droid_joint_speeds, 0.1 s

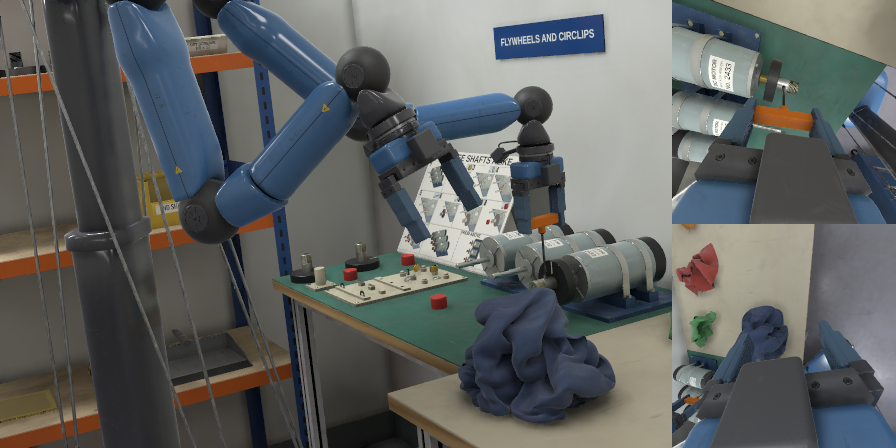R joints 12 6 125 0 -105 33, 508 -306 329, 43 -9 -90, -65 -72 -24, 94. L joints 1 37 57 0 -94 -50, 650 226 201, 1 0 -100, -75 -66 0, 75. Torso joints 823. Camera 595 -1547 562, -19 97 -18, 98 17 -11

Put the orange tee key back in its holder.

[-0.02, 0.02, -0.04, -0.01, 0.01, 0.01, 0.00, 0.00, 0.04, -0.09, 0.00, 0.04, 0.00, 0.31, 0.000]
